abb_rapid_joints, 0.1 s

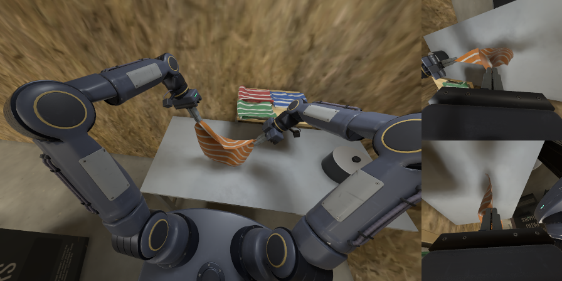R joints 9 31 9 91 6 63 -94, 481 -150 255, -8 50 -86, -100 -4 8, 2. L joints -1 23 10 81 2 78 -4, 479 128 375, -6 -43 -90, 24 87 -43, 2. Torso joints 584. Base. Head 8 52. Camera 48 11 791, 61 9 -79, 14 -99 0
T_ROB_R: MoveAbsJ [8.6,30.9,8.7,91.1,6.3,63.4,-94.1], vmax, fine, tool0;
T_ROB_R: g_MoveTo 1.9;
T_ROB_L: MoveAbsJ [-1.5,23.0,9.5,81.5,2.2,77.9,-4.3], vmax, fine, tool0;
T_ROB_L: g_MoveTo 1.8;
Set_torso [584.4];
Set_base [0.0,0.0,0.0];
Set_head [8.1,52.0];

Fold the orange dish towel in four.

T_ROB_R: MoveAbsJ [4.9,28.4,6.8,90.0,1.2,65.3,-89.7], vmax, fine, tool0;
T_ROB_R: g_MoveTo 0.0;
T_ROB_L: MoveAbsJ [0.2,22.8,9.0,83.0,4.1,76.0,-3.9], vmax, fine, tool0;
T_ROB_L: g_MoveTo 1.3;
Set_base [0.0,0.1,0.0];
Set_head [7.9,51.9];
